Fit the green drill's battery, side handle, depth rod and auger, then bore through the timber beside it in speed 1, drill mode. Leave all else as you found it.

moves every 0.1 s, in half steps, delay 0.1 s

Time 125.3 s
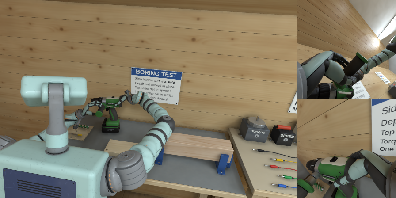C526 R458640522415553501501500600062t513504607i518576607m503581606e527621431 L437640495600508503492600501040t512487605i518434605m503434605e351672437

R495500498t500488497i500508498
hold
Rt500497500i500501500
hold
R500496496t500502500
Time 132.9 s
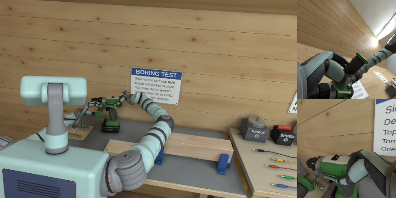C526 R456641521417555501501499600053t514508605i518574605m504573606e526620431 L436640495599513501487599500029t513482605i518440605m504440605e348668439

L506488498502502564500t503468487i499523492m500512496
L509486496502502587500
L511486496504500602500t504469487m500511496e472304550
L512488497504500608500e517300543
L514490499502500609500i500523492m500512496
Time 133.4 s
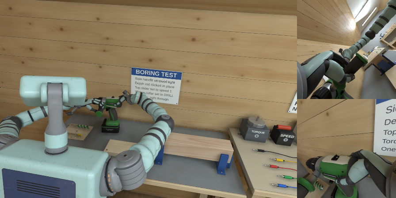C526 R456641521417555501501500600053t513508605i518574605m504574606e526620431 L437640494565576501424565503025t513479604i517442605m503441605e338624450

L514494499503498611500
L516498498503498611500
L515502500503500611500
L514506499502500609500
L512508497504500597500
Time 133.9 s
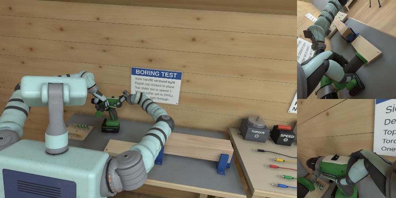C526 R456641521417555501501500600053t514508605i518574605m504574606e526620432 L437639495467595503405467502025t514478604i519441605m503441605e376590453

L510508498503500578500t501477492i498518494m500510497
L506504498501502547500t500492498i499506499m500503499
L501502497501502519500t501500500i500499500m500499500
L499502496500502506500t501501500i501499500m500499500
L499502496500502504500t501501500i501498500m500499500
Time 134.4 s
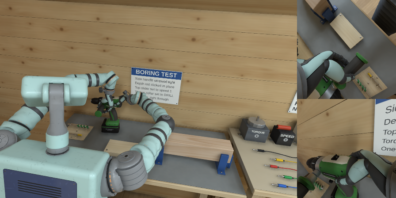C526 R456641521417555501501499600053t514508605i518574605m504573606e526620431 L438639495426567505433426501028t513480604i518439606m503439605e399588449

Rt499536490 L499502498500500504500t500502500i500498500m500498500
L499500498499500498500t500507500i500495500m500495500
L495498498498502468500m500495500
L490496497497502434500t499504500i499498500m500498500
L486494497497500406500m500501500
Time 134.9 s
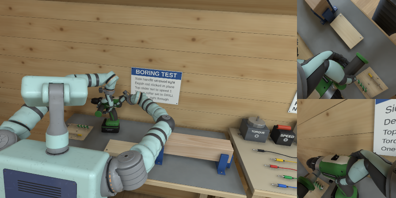C526 R456641521417555501501499600053t514508605i518574605m504573606e526620431 L438640495436577505423436502039t513486604i519434606m503434606e386588452

L483494496495500390500i499501500
L481492497495500384500
L482496498496500383500
L485500500496498383500
L485504500495498384500
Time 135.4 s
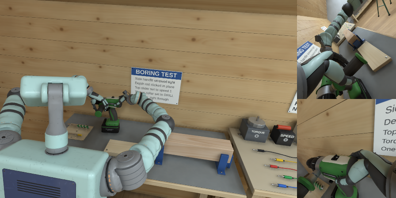C526 R456641521417555501501499600053t514508604i518574605m504573606e526620431 L437640494523597503403523504039t513487604i517435606m503435605e347608453

L487508501495500384500
L488512503495500386500
L489512504495498396500
L493512503496496413500
L496508501497496449500
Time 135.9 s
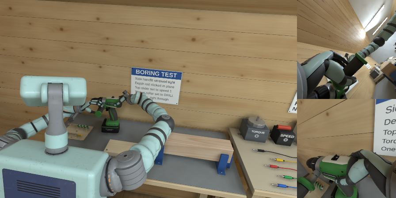C526 R456641521417555501501499600053t514507604i518573605m504573606e526620431 L436640495597523500477597501039t513487604i517435606m503435605e347667440

L500502500499498481500
hold
hold
L499498498
hold
L500498500
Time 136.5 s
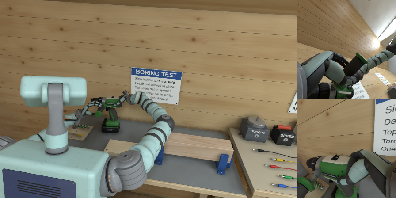C526 R456641521417555501501499600053t514507604i518573605m504573606e526620431 L436640495600508501492600500039t513487604i517435606m503435605e350671438

hold
hold
hold
L499498498501500502500t500495501i500506500m500505500
L500498500500500504500
L500496500500500504500t500495500i500506500m500506500
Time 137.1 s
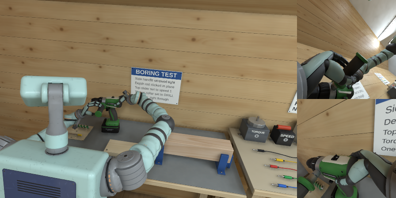C526 R456641521417555501501499600053t514507604i518574605m504573606e526620431 L436640495600509501491600500033t513484605i517439606m503438606e349670438

L499496498500500504500t500494500i500501500m500500499
L502498499500500506500t500494499
L502498499502500510500t500493499i500507499m500504499
L502492499501502534500t501482495i500516496m500510498
L506488498502502564500t503472489i499523492m500514496
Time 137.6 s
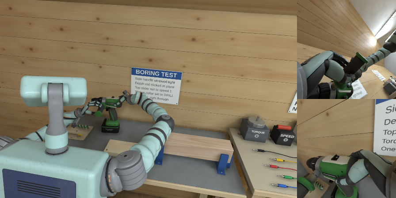C526 R456641521417555501501499600053t514507604i518573605m504573606e526620431 L436640495597523500477597501027t513480605i518441606m503440605e345664441

L509486496503500589500t504468487i499524491
L511486496503500604500t504468486i499524491m501513496e471302546
L512488497504500608500
L514492499504500608500
L514496499503500611500t503469487
